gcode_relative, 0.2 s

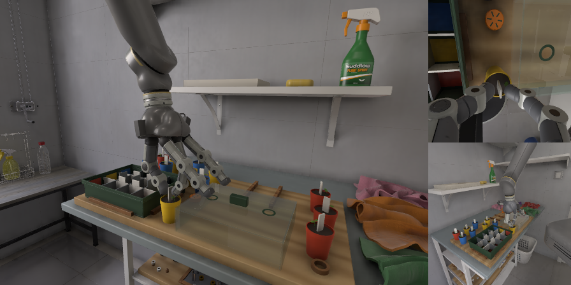R 430 181 103, 9 -13 -99, 55 -82 16, 13, tips 0 -19 176, 30 125 157, 0 17 178, -30 123 159. Base. Camera 326 -269 294, 42 89 -19, 91 -42 3

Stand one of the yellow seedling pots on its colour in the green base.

G91 G1 X0.0 Y0.0 Z0.0 A0.0 B0.0 C0.0 S4.4
M100 (thumb) 0.0 5.2 0.0
M100 (middle) 0.0 -4.2 0.0
